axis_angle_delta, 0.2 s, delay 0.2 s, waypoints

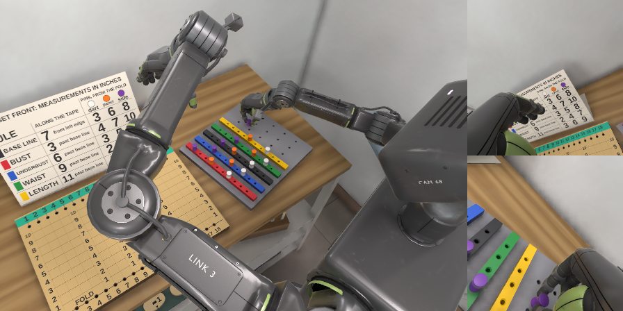R 564 -323 58, 1 0 -100, 100 -1 1, 0, tips 15 35 124, 17 58 125, 7 44 65, -10 41 58, -21 40 53. L 555 2 430, 0 0 -100, -100 0 0, 96, tips 15 12 123, 21 -106 124, 4 -106 125, -13 -107 122, -28 -104 102. Base. Camera 98 374 988, 35 -48 -81, -74 -67 7

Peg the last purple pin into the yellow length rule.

right position: 2.9 3.3 1.3; rotation: -0.41 0.26 -0.88 0.2; gripper: 0.0; thumb: 0.2 1.5 -0.5; index: 0.2 -1.5 -0.6; middle: 0.0 0.1 -0.2; ring: -0.1 0.1 -0.2; little: 0.0 0.1 -0.1
left position: 0.0 0.0 0.0; rotation: -0.79 -0.61 0.01 0.1
base: 0.0 0.0 0.0
